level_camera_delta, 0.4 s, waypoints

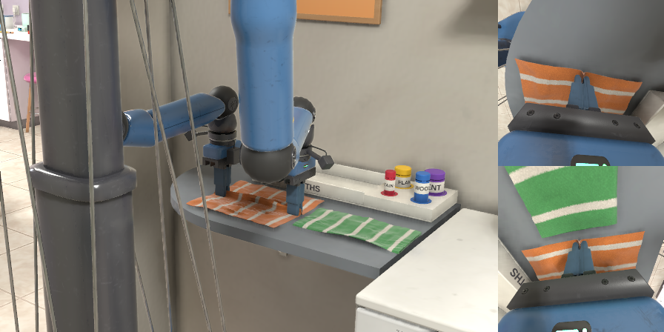R 110 555 1484, 0 100 1, -59 1 -81, 3. L -60 556 1607, 0 100 1, 59 -1 81, 3. Base. Camera 569, 0 29 96, 100 -1 0

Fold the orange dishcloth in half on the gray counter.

R507454510506500495501 L506454510506500495502
